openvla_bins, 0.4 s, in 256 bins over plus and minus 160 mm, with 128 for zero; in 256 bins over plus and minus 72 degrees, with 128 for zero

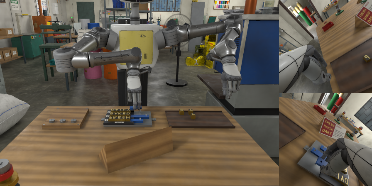R -14 63 1061, -1 95 32, 1 32 -95, 19, tips 15 32 135, 26 67 135, 7 67 135, -11 46 60. L 418 6 1009, -1 94 34, -6 -34 94, 14, tips 15 -29 134, 16 -73 136, 7 -47 80, -11 -43 71. Base. Camera 478, 0 -94 -34

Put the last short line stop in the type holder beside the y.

133 128 129 128 128 128 10 128 128 128 128 128 128 128 128 128 128 128 128 128 128 128 128 128 128 34 128 128 128 128 128 128 128 128 128 128 128 128 128 128 128
